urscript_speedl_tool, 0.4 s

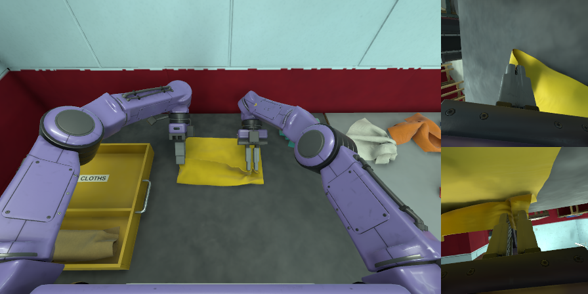R 106 594 343, 0 54 -84, 100 0 0, 14. L -132 579 359, 0 70 -72, 0 72 70, 2. Base. Head 0 54. Camera 638, 0 81 58, 100 0 0

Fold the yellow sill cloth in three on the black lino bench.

speedl(in_tool([0.001, 0.017, -0.015, -0.01, 0.04, -0.01]), a=5) # right
rq_move(183) # right
speedl(in_tool([0.000, 0.000, 0.000, 0.00, 0.00, 0.00]), a=5) # left
rq_move(255) # left
set_base([0.000, 0.000, 0.000])
set_head([0.00, 0.00])
